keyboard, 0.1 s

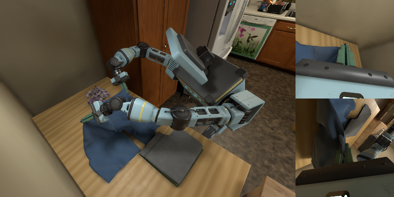R -150 624 717, 43 62 -66, 86 -50 10, 3. L -345 608 481, -90 41 -17, -39 -57 72, 3. Base. Camera 1644, -1 69 72, 100 2 0

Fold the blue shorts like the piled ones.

R> a1 q3 x3 L> x3
